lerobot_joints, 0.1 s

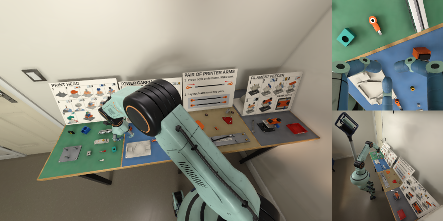R joints -44 46 82 -6 48 100, 408 411 51, 0 0 -100, 61 -79 0, 25, tips 0 -20 132, 18 10 133, -18 10 132. Torso joints 300. Base. Head -8 50. Camera 47 199 696, 64 -9 -77, -14 -99 0
{"j1.pos": -44.2, "j2.pos": 45.6, "j3.pos": 82.5, "j4.pos": -5.5, "j5.pos": 47.9, "j6.pos": 100.0, "grip.pos": 17, "thumb_x.pos": 0.0, "thumb_y.pos": -20.3, "thumb_z.pos": 132.4, "index_x.pos": 17.9, "index_y.pos": 9.8, "index_z.pos": 132.5, "middle_x.pos": -18.0, "middle_y.pos": 9.9, "middle_z.pos": 132.3, "t1.pos": 300.4, "forward.pos": 0.0, "left.pos": 0.0, "turn_left.pos": 0.0, "pan.pos": -7.9, "tilt.pos": 50.0}

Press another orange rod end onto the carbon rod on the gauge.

{"j1.pos": -47.3, "j2.pos": 53.1, "j3.pos": 69.0, "j4.pos": -5.0, "j5.pos": 53.6, "j6.pos": 107.9, "grip.pos": 18, "thumb_x.pos": 0.0, "thumb_y.pos": -20.7, "thumb_z.pos": 132.7, "index_x.pos": 18.5, "index_y.pos": 10.2, "index_z.pos": 132.4, "middle_x.pos": -18.1, "middle_y.pos": 9.8, "middle_z.pos": 132.2, "t1.pos": 300.4, "forward.pos": 0.0, "left.pos": -0.2, "turn_left.pos": 0.0, "pan.pos": -7.7, "tilt.pos": 50.0}
